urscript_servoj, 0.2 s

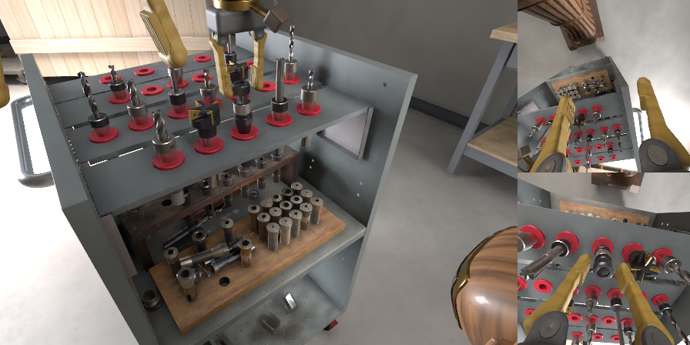R joints 112 2 65 45 -58 -88 44, 596 -58 445, 0 0 -100, 10 100 0, 42. L joints 155 32 49 102 -39 -87 48, 391 184 584, -3 0 -100, 0 100 0, 100. Torso joints 378. Camera 152 210 654, 65 -44 -62, -57 -82 -2
servoj([1.9463, 0.0332, 1.1303, 0.7893, -1.0190, -1.5418, 0.7625]) # right
rq_move(149) # right
servoj([2.7071, 0.5597, 0.8611, 1.7751, -0.6844, -1.5125, 0.8304]) # left
rq_move(0) # left
set_torso([0.378])

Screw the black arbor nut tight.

servoj([1.9148, 0.0462, 1.2157, 0.7864, -1.1015, -1.5759, 0.1240]) # right
servoj([2.7081, 0.5594, 0.8616, 1.7733, -0.6835, -1.5147, 0.8296]) # left
